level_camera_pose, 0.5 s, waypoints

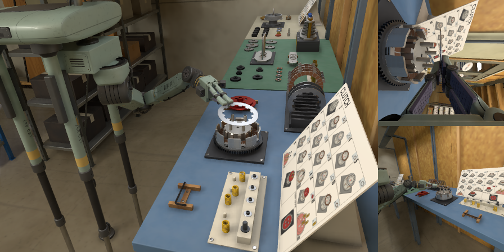R 94 464 982, 47 14 -87, 6 -99 -13, 2. Base. Camera 605, -4 49 87, 100 8 0
R523616495547514413506401487002 B500500500

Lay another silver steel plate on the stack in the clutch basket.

R524626495547514413506401487000
